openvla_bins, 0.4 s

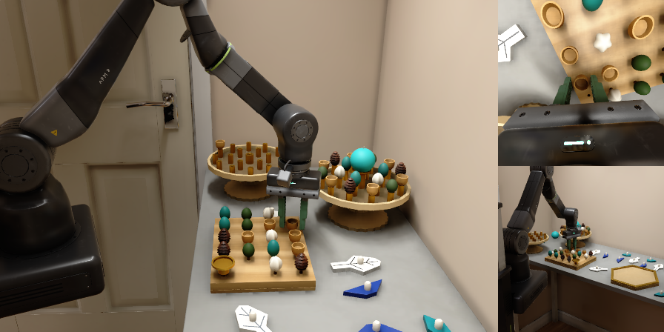R 97 125 1018, 1 92 39, -97 -8 22, 33. Base. Camera 559, -1 -92 -39

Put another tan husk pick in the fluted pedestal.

128 124 127 128 128 128 48 128 128 128
